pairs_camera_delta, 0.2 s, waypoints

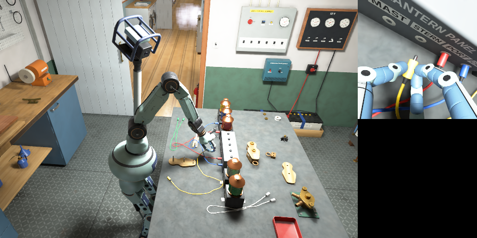R 236 219 1677, 52 77 38, -12 50 -86, 7, tips 0 -24 145, 6 0 147, -3 1 146. Base. Camera 1196, 1 -82 -57

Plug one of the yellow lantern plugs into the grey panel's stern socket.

position x=+8 y=+15 z=+9 rotation rx=+0.1 ry=+0.0 rz=-0.1 grip=+15 thumb thumb_x=+0 thumb_y=+14 thumb_z=-7 index index_x=-25 index_y=-10 index_z=-19 middle middle_x=+22 middle_y=-11 middle_z=-17 | base forward=+0 left=+0 turn_left=+0.0
